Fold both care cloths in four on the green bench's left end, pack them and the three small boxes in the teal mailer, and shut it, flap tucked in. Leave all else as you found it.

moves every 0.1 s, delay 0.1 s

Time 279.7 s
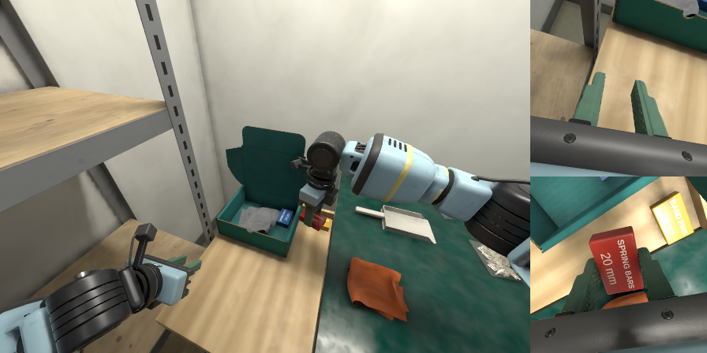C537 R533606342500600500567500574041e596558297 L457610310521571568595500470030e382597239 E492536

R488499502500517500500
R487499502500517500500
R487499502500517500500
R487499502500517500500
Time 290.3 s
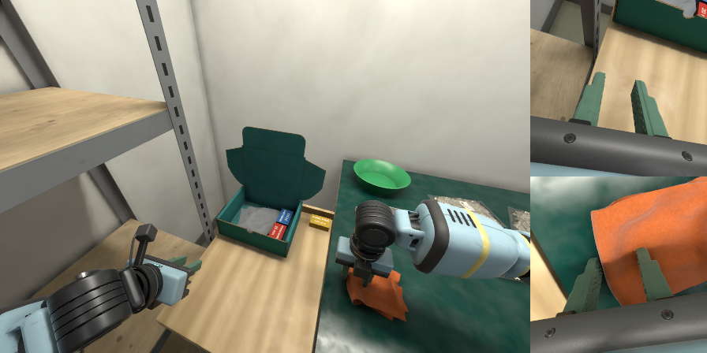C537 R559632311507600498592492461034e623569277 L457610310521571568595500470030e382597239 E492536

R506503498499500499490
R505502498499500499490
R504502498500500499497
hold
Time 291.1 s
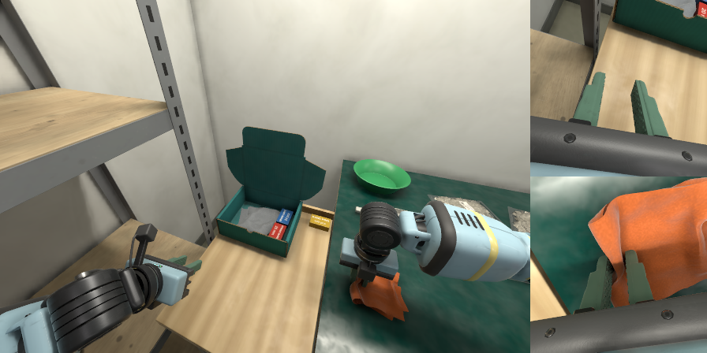C537 R561632310508600497592492460011e625568275 L457610310521571568595500470030e382597239 E492536

R504502498500500499496
R504502498
R504503497499500500500
hold
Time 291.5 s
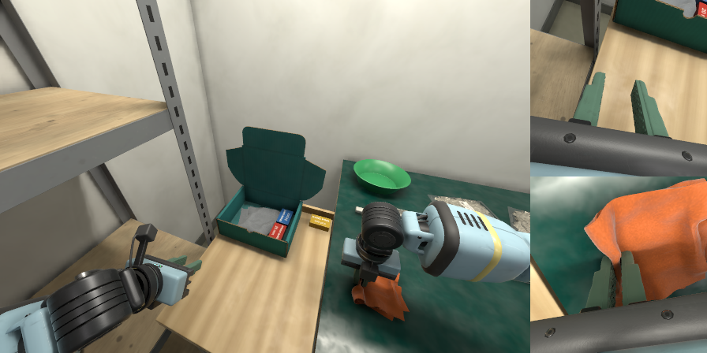C537 R562631310508600498591492460008e625568275 L457610310521571568595500470030e382597239 E492536

hold
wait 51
R502500498
R503496498
R503491499
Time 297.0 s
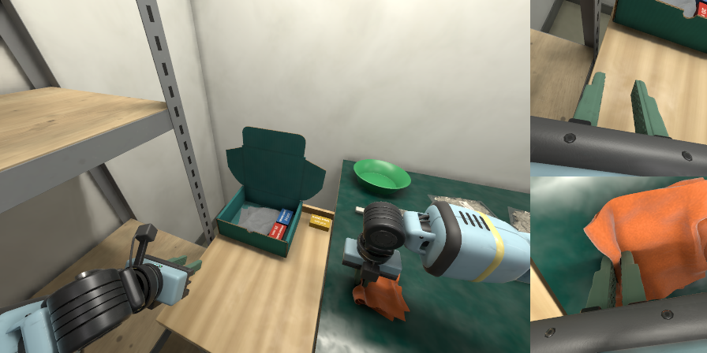C537 R563631310508600497592492461007e626568274 L457610310521571568595500470030e382597239 E492536

R501486500500500500495e502491501
R501484499
R502484499500500501500
R503485499
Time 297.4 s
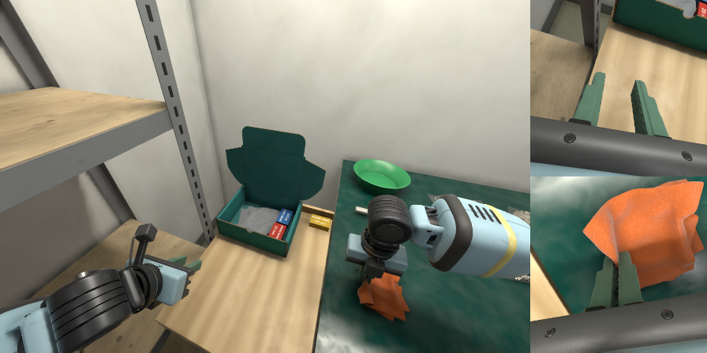C537 R563626309508600497592492461004e627565274 L457610310521571568595500470030e382597239 E492536

R503485499501500501500
R504485498
R505485498500500501500
R503488499
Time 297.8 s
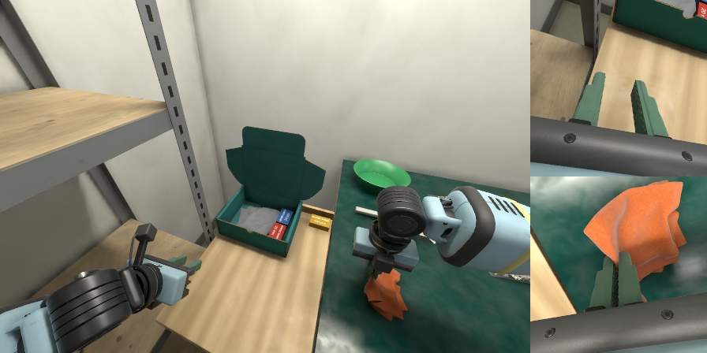C537 R565619309506600498592493461004e629562272 L457610310521571568595500470030e382597239 E492536

R502493499500500501500
R502497500
R501499500
hold
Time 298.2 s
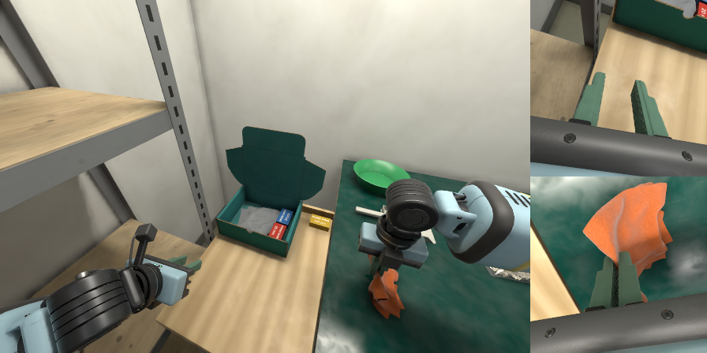C537 R566615308505600498592495461004e630560271 L457610310521571568595500470030e382597239 E492536

hold
R501497500
R502494499
R503491499500500501500
R503488499
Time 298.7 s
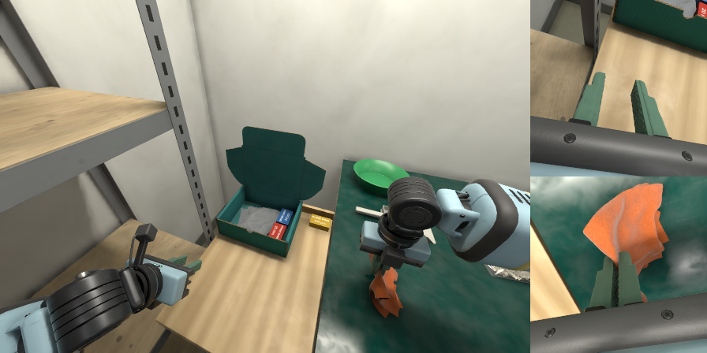C537 R567614308505600498592495461004e631560270 L457610310521571568595500470030e382597239 E492536

R503485499501500501500
R503483499501500501500
R503481499500500501500
R501479500500500502500
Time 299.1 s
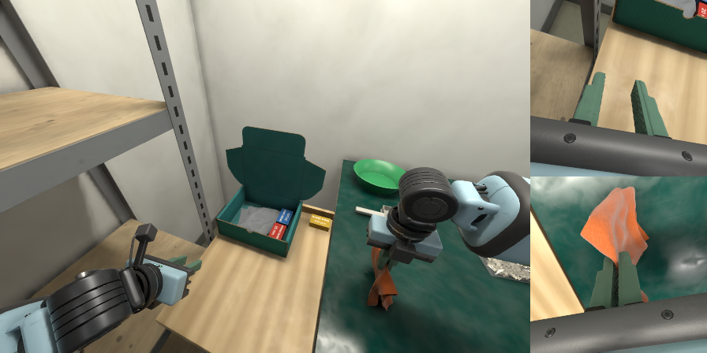C537 R568606308503600499592497461004e633557268 L457610310521571568595500470030e382597239 E492536

R499475502
R496472504501500501500
R492470507501500501500e494489510
R488471510500500501500
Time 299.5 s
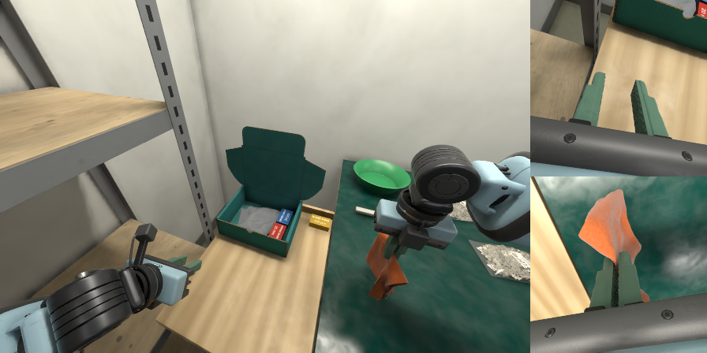C537 R567595309501600500592499461004e631553270 L457610310521571568596500470030e382597239 E492536

R485474512500500502500
R484479513
R483486514501500502500
R481492514
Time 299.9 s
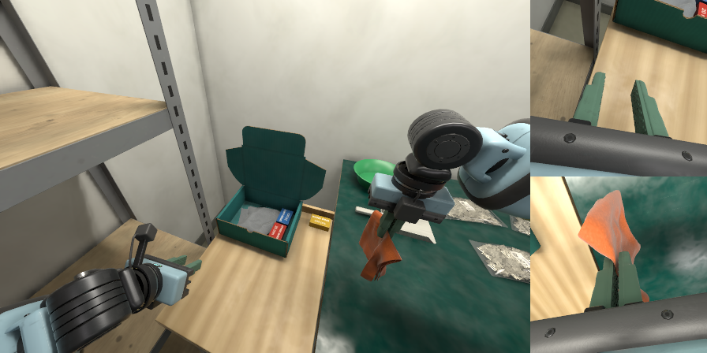C537 R562585313499600500592501461004e627550276 L457610310521571568596500470030e382597239 E492536

R479494515501500502500
R478495516501500502500
R476496517501500502500
R475497517501500502500
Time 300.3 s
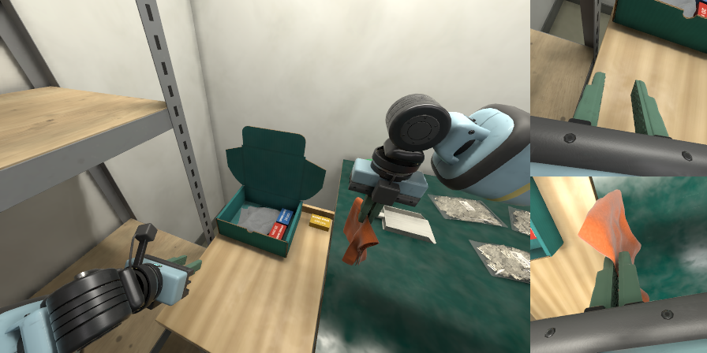C537 R551581321496600501592504461004e617550286 L457610310521571568596500470030e382597239 E492536

R473497518502500502500
R472497519502500502500e478496515
R471497519501500502500
R471497519501500503500
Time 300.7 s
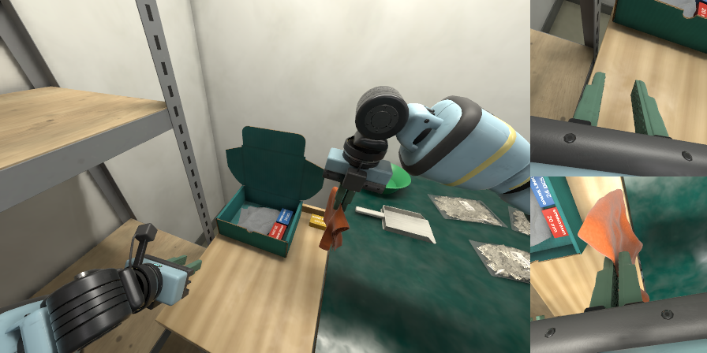C537 R539580329493600503592508461004e606549293 L457610310521571568596500470030e382597239 E492536

R472499519
R472499519501500502500
R473500518502500502500
R474500517502500503500
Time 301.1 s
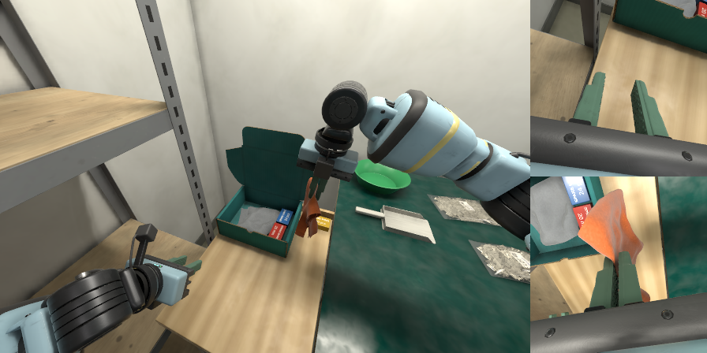C537 R526580337490599504591511461004e594549299 L457610310521571568596500470030e382597239 E492536

R474500517
R473500517501500503500
R473500516
R474500516502500502500
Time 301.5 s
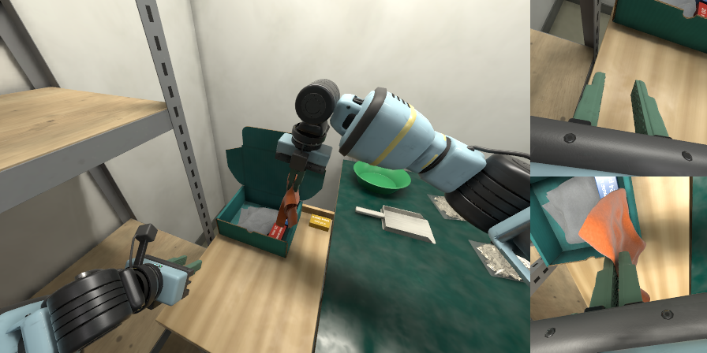C537 R515580345486599505591515461004e583548302 L457610310521571568596500470030e382597239 E492536

R474501517502500503500e475495505
R474502517501500503500
R474502516501500503500
R475502515502500502500
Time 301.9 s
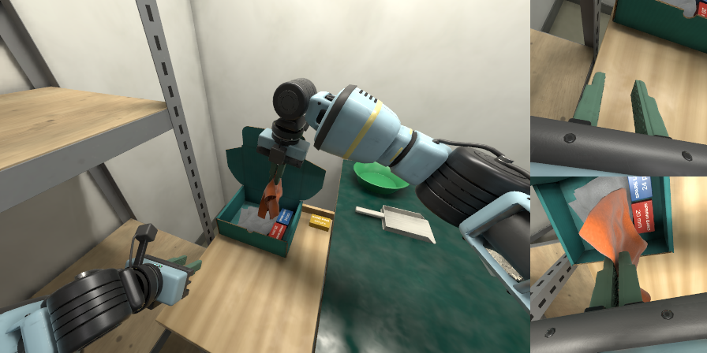C537 R505580351483598506590518461004e574547304 L457610310521571568596500470030e382597239 E492536

R477501514502500502500
R479502512501500502500
R482502511501500502500
R485502510
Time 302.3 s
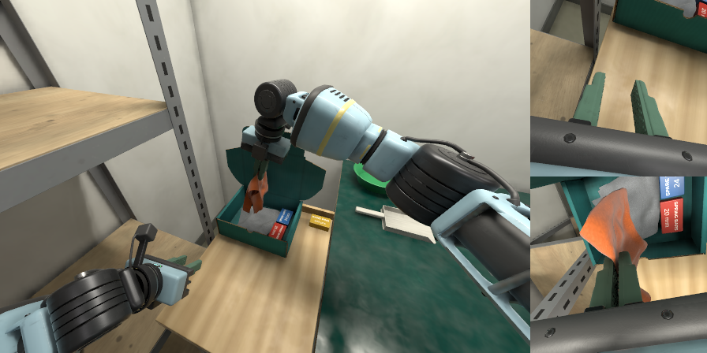C537 R494581358480598508590521462004e562546304 L457610310521571568596500470030e382597239 E492536

R487501508501501501500
R489501506
R492501505501500501500
R494501504
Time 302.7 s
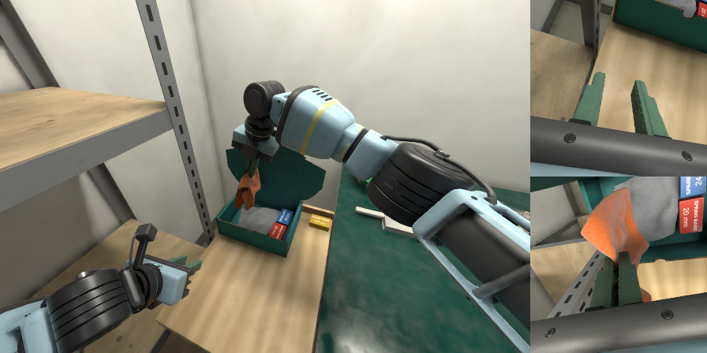C537 R488582362479597509589523461004e553545303 L457610310521571568596500470030e382597239 E492536

R497501502500500501500
hold
hold
hold
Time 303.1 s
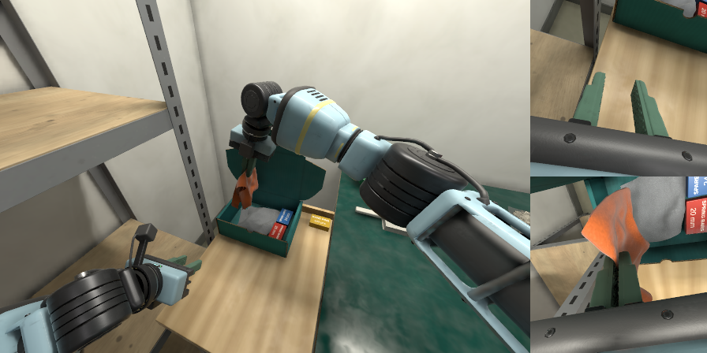C537 R487582362478597509589524462004e552545303 L457610310521571568595500470030e382597239 E492536

hold
hold
hold
hold
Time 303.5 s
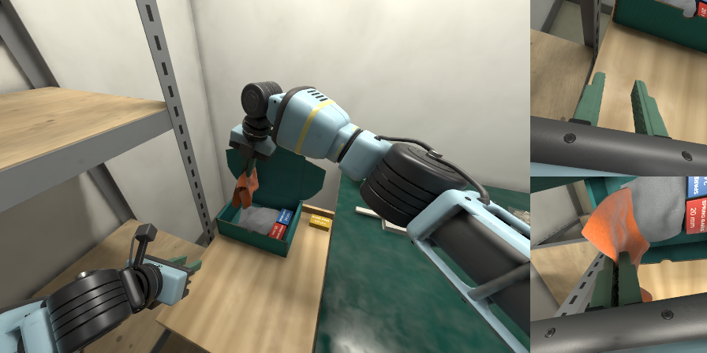C537 R487582362478597509589524462004e552545303 L457610310521571568595500470030e382597239 E492536

hold
hold
R499501501
R498502502500500501500
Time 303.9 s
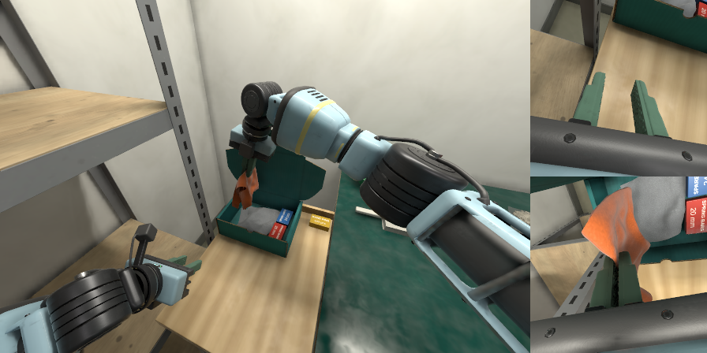C537 R487582362478597509589524462004e551545303 L457610310521571568595500470030e382597239 E492536

R497504502
R497506502501500501500
R496507503501500502500
R496508504501500502500
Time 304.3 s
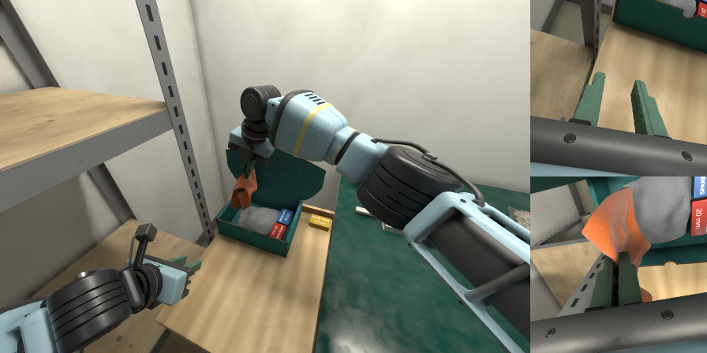C537 R485584363476597510589526462004e551546303 L457610310521571568595500470030e382597239 E492536

R494509504501500502500
R493511504501500502500
R493512504501500503500
R493513503501500504500
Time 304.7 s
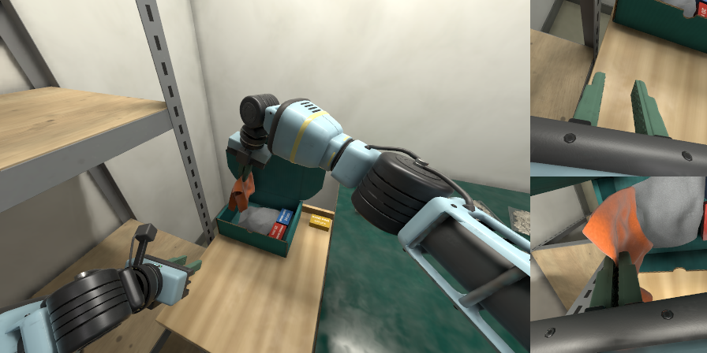C537 R482589365473596511588530462004e549549303 L457610310521571568595500470030e382597239 E492536

R492514503502500504500
R492514503502500504500
R492514503501500504500
R494514502501500503500
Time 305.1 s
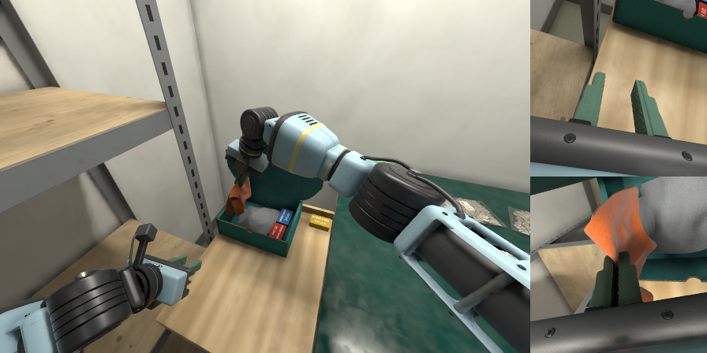C537 R479596367467593513586536463004e548554303 L457610310521571568595500470030e382597239 E492536

R499514500501500502500e507506501
R505512498
R510511497
R512512496
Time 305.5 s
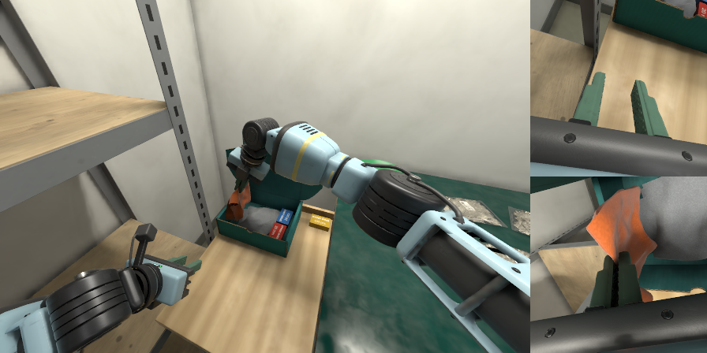C537 R480601366465593514585537463004e553557303 L457610310521571568595500470030e382597239 E492536

R512511495
R512510495500500499500
R512510495499500498500
R513510496
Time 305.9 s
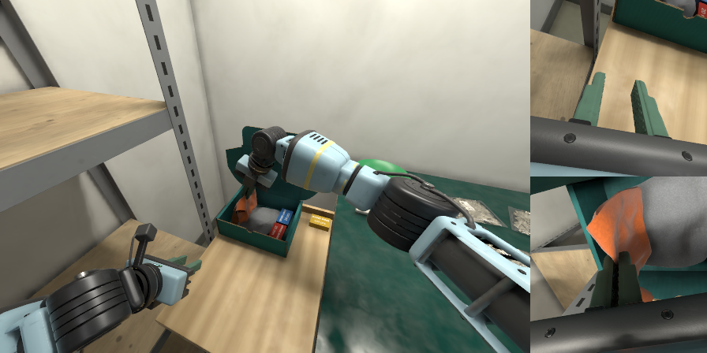C537 R486606364467593513586536463004e560560303 L457610310521571568595500470030e382597239 E492536

R513510495499500499500
R513510495499500499500
R512509495499500498500
R512509495499500497500
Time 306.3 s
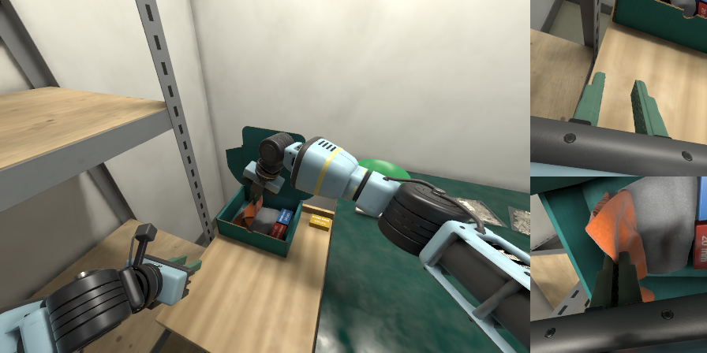C537 R491610362469594512586534462004e565563303 L457610310521571568595500470030e382597239 E492536

R512510495499500497500
R513510496499500497500
R512510495499500497500
R512509495499500497500
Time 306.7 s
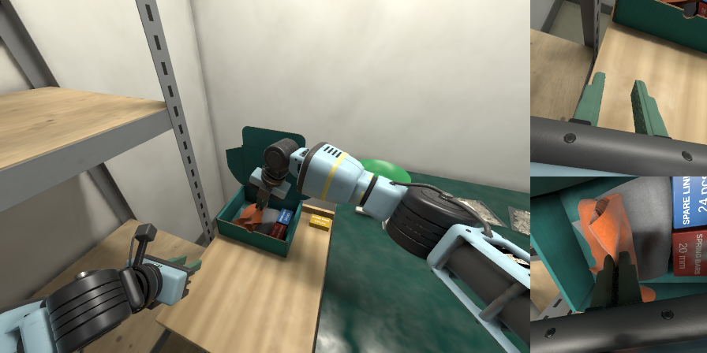C537 R497615360473596511588529462004e569565302 L457610310521571568595500470030e382597239 E492536

R512509496499500497500
R511509496499500497500
R510508496498500497500
R508507497498500497500
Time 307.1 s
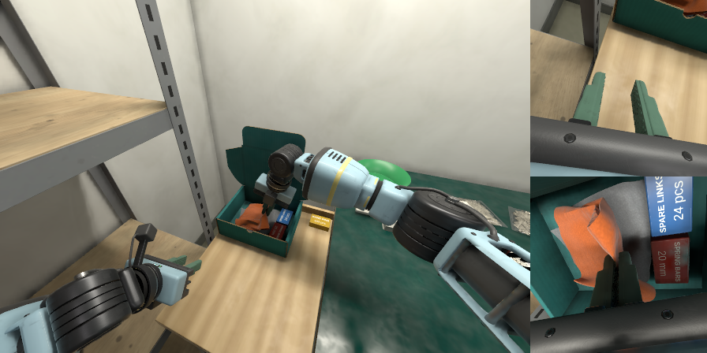C537 R502618358477597509589524461004e572566302 L457610310521571568595500470030e382597239 E492536

R507506497
R506505498500500498500
R504503499
R502502499
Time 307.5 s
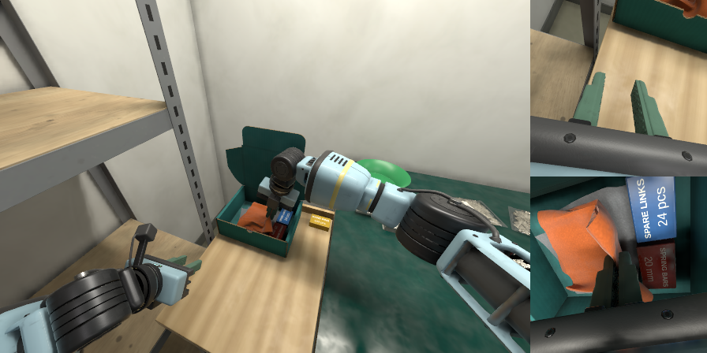C537 R504621357480598508590521461004e573567302 L457610310521571568595500470030e382597239 E492536

R502501499
hold
hold
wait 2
R501502499499500499500
